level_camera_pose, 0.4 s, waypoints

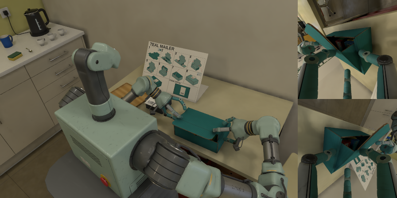R 252 835 745, -54 64 55, -37 -76 53, 67, tips 0 -41 147, 36 22 147, -35 20 147. L 69 833 878, 68 65 -33, -62 76 19, 66, tips 0 41 147, 36 -21 147, -35 -20 146. Base. Camera 951, -7 63 77, 99 11 0
R563709436446564555463424553067t500500500i500500500m500500500 L517708470568565467438576519066t500500500i500500500m500500500 B500500500

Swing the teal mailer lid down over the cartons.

R562716435449569551448428546065i499495499 L517715468564570469439571534066
